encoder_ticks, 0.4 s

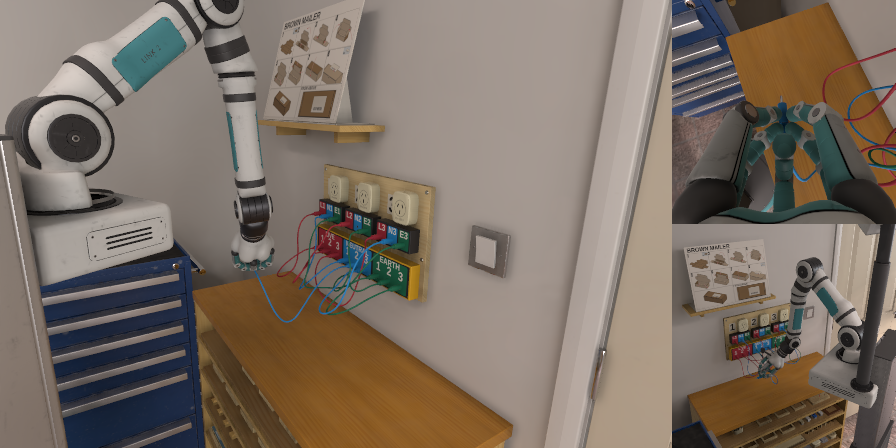R joints 9 42 131 -63 -36 154, 516 65 191, 43 46 -77, -2 -85 -52, 17, tips 0 -18 147, 17 -5 147, 4 9 144, 12 -17 93, -10 0 144. Torso joints 942. Camera -250 -697 593, 81 53 -26, 55 -84 2
2146,2530,3542,1337,1637,3804,17,0,-18,147,17,-5,147,4,9,144,12,-17,93,-10,0,144,942

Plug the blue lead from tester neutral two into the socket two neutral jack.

2135,2401,3635,1677,1692,3762,13,0,-18,147,17,-5,147,-2,5,140,13,-17,93,-4,3,140,942
